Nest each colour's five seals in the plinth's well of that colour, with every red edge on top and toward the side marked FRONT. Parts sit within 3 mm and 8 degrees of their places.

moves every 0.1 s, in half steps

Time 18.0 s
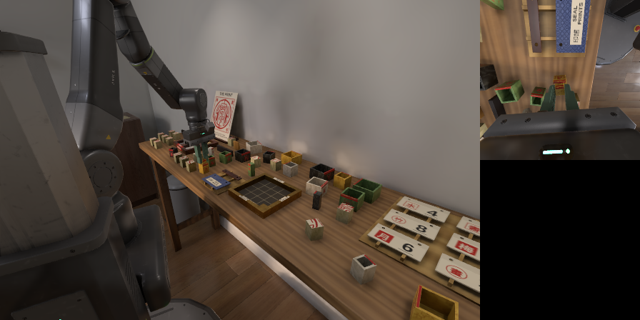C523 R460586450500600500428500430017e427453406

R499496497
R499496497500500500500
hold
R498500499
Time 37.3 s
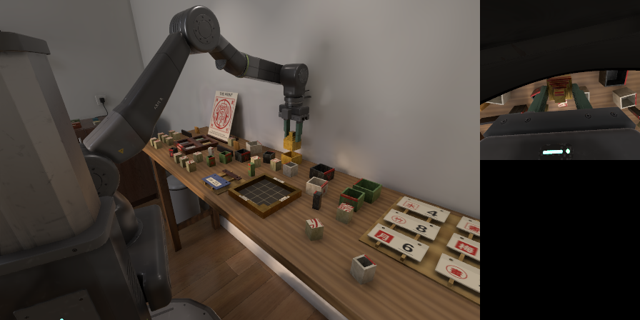C523 R548572461500600499555500417048e473480417

R499496497
hold
R499496497
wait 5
R498512499
R496524499
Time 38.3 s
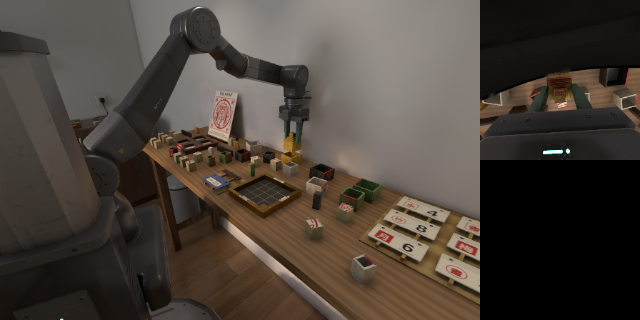C523 R548574460500600499555500417048e473480417

R496526501
R496520499
R498520499
R501522498
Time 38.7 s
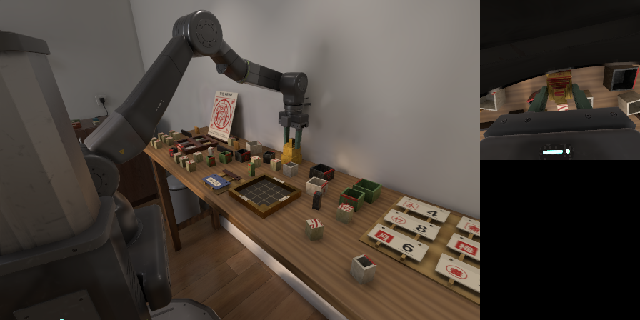C523 R548579461500600500555500417048e474482418

R501530498
R499538497
R498538499
R498530499
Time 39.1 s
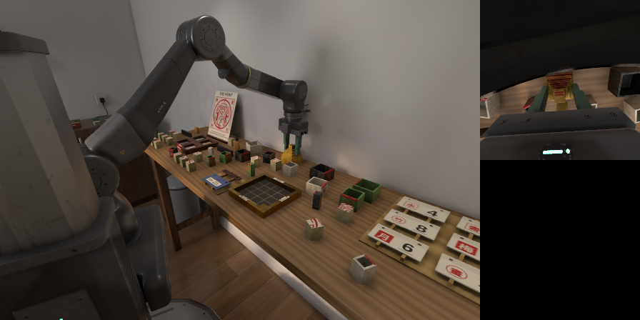C523 R548586461500600500555500417048e476484420

R498524499
R499520497
R498520499
hold
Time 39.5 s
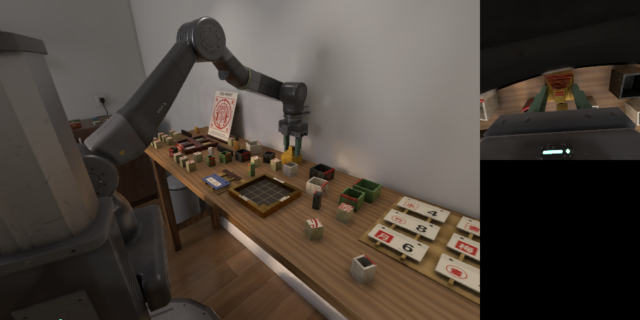C523 R548587461500600500555500417048e476485420

hold
R498508499
R498500499500500500519
R499498497
hold
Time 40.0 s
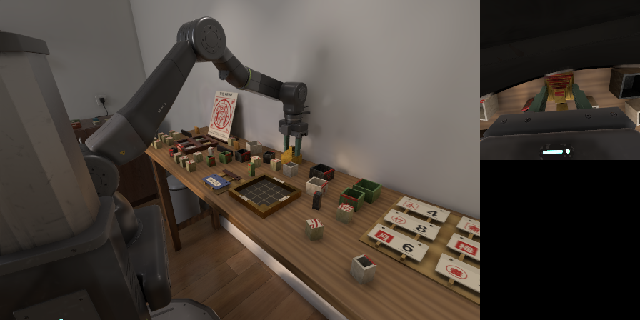C523 R548587461500600500555500417048e476485420

hold
R498496499
hold
R498500499
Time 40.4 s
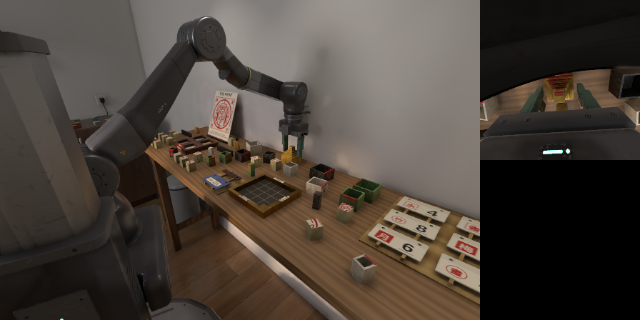C523 R548586461500600500555500417067e476485420

R496516499
R496530499
R496522499
hold
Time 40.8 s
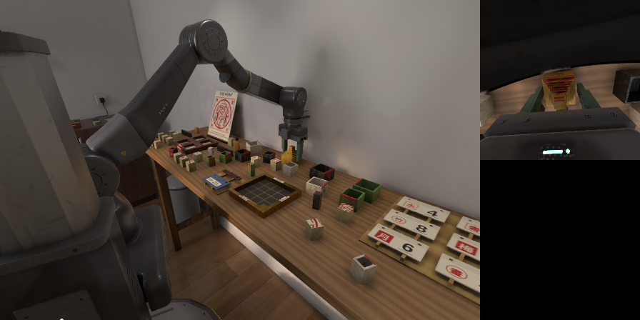C523 R548591461500600500555500417067e477487421

hold
R499498497500500500460
R501498498500500500460
R500498500500502500460
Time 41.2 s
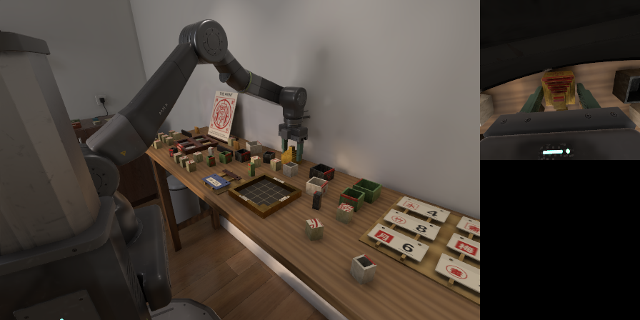C523 R548591460500600500555500417067e477486421

hold
R498500499500500500500
R498500499500500500490
R498500499500500500490
R498500499500500500490
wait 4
R498468499
